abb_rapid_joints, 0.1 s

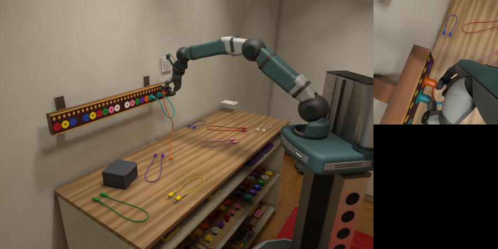R joints 41 45 59 55 115, 623 -464 1119, 76 5 -65, -55 -48 -68, 15, tips 17 25 106, 17 68 107, 7 43 74. Torso joints 673. Base. Camera 710 967 1506, -13 -92 -37, -99 15 0
MoveAbsJ [41.5,45.2,58.5,54.8,115.2], vmax, fine, tool0;
g_MoveTo 15.3;
Set_thumb [16.8,25.0,106.5];
Set_index [17.2,67.6,107.1];
Set_middle [6.6,43.1,73.8];
Set_torso [672.5];
Set_base [0.0,0.0,0.0];

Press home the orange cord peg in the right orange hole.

MoveAbsJ [41.7,42.7,62.4,52.5,114.1], vmax, fine, tool0;
g_MoveTo 16.8;
Set_thumb [16.7,24.7,106.5];
Set_index [16.2,70.5,109.9];
Set_middle [6.6,43.7,73.1];
Set_base [0.1,0.0,0.0];
